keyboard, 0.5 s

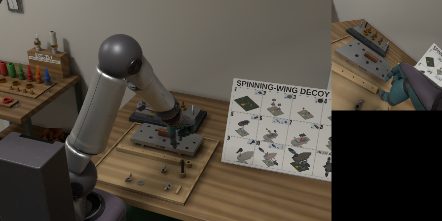R 30 835 1254, 1 100 5, 43 -4 90, 17, tips 15 24 124, 15 70 125, 6 44 74, -10 40 66, -21 39 59. Base. Camera 943, -1 49 87, 100 1 0

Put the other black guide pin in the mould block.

> d10 f10 s39 e1 x1
